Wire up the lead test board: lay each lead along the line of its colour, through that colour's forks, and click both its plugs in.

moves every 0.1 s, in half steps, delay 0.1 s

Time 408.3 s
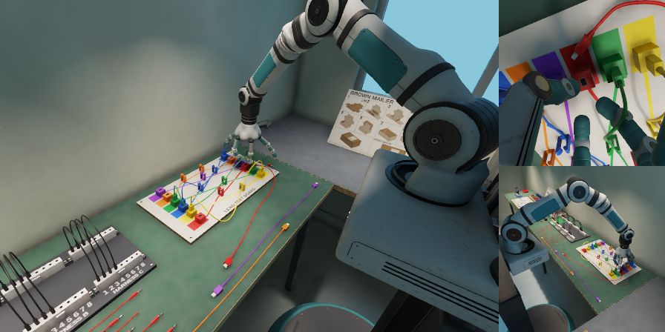C532 R503630474500600500464500407031t500484646i611464630m514518647r482525646l390464630e544498411

hold
hold
hold
hold
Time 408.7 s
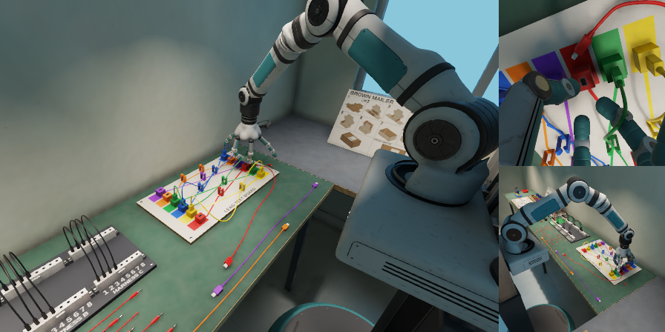C532 R503630474500600500464500407031t500484646i611464630m514518647r482525646l390464630e544498411

hold
hold
hold
hold
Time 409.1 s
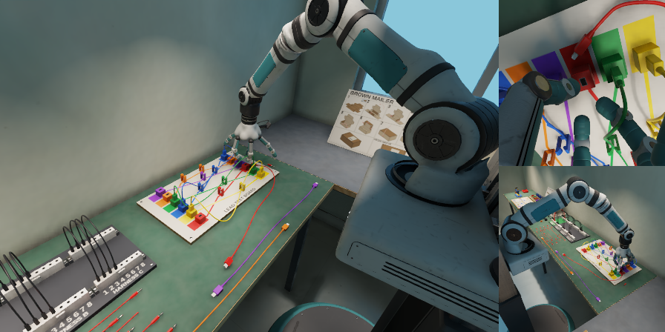C532 R503630474500600500464500407031t500484646i611464630m514518647r482525646l390464630e544498411

hold
hold
hold
hold
